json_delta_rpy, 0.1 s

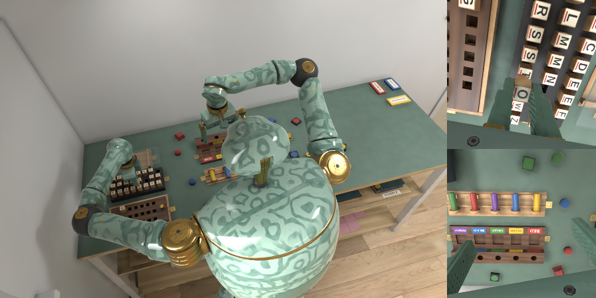R 410 -37 319, 0 0 -100, 0 100 0, 110. L 545 309 100, 1 0 -100, 97 -25 1, 18. Base. Camera -276 251 1140, 58 -25 -77, -46 -88 -6

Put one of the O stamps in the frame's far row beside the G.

{"left": {"position": {"x": -13.7, "y": 14.6, "z": -0.1}, "grip": 0.11}}
